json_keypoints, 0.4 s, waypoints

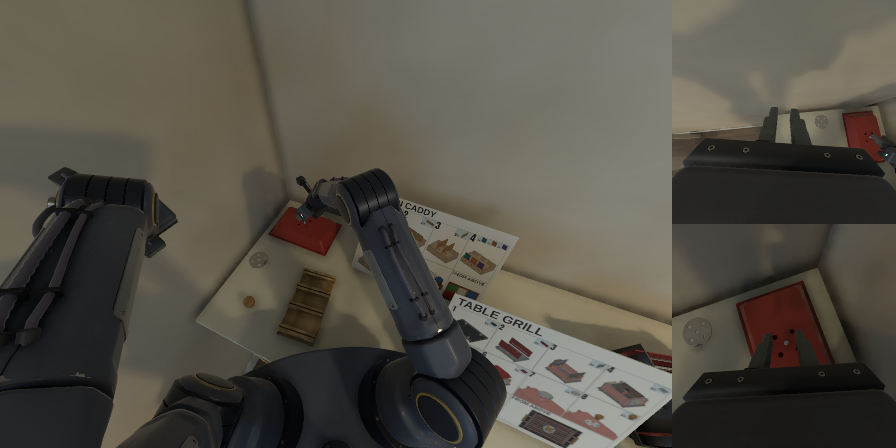R 665 52 107, 39 39 -83, 71 -70 0, 33. L 349 329 417, 39 48 -79, 77 -64 0, 17. Base. Camera 49 -7 790, 63 -7 -77, -11 -99 0
{"right": {"points": [617.6, 4.3, 206.6, 645.8, 70.0, 106.7, 683.4, 33.0, 106.9]}, "left": {"points": [301.5, 271.9, 511.6, 363.0, 317.0, 417.1, 334.2, 340.9, 417.2]}, "base": [0.0, 0.0, 0.000]}

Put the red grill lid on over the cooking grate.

{"right": {"points": [616.8, -0.1, 169.3, 645.7, 66.1, 69.9, 683.0, 28.7, 69.9]}, "left": {"points": [301.4, 271.5, 511.6, 363.0, 316.7, 417.2, 334.3, 340.6, 417.2]}}
